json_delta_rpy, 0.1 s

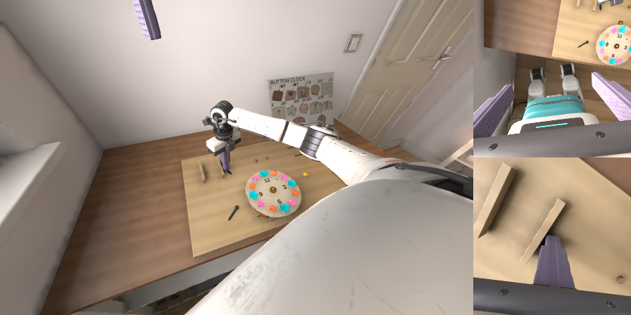R 534 -291 35, 0 0 -100, 10 -99 0, 0. L 340 -29 531, 0 0 -100, 0 -100 0, 128. Base. Camera 135 -49 543, 57 -43 -70, -60 -80 0

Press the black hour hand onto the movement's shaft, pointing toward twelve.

{"right": {"position": {"x": -0.8, "y": -2.9, "z": -0.3}}}
